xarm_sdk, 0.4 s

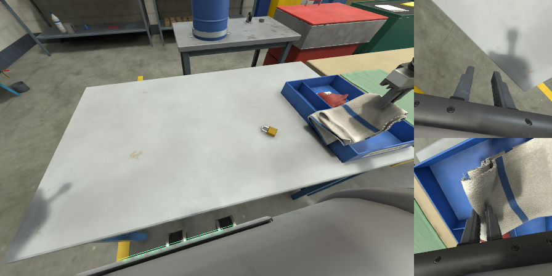R 318 -674 152, -1 -20 -98, 12 97 -20, 10. L 351 454 149, 18 17 -97, -86 -45 -24, 31. Base. Head -14 54. Camera 111 -18 453, 57 -14 -81, -24 -97 0
right.set_servo_cartesian([317.6, -673.9, 152.2, -168.4, 1.0, 173.2])
right.set_gripper_position(81)
left.set_servo_cartesian([350.6, 454.1, 148.7, -166.3, 3.5, -61.7])
left.set_gripper_position(237)
base.move(0.0, 0.0, 0.0)
head.move(-14.1, 54.0)

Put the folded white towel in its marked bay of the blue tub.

right.set_servo_cartesian([316.8, -717.9, 99.6, -166.6, 1.4, 173.3])
right.set_gripper_position(45)
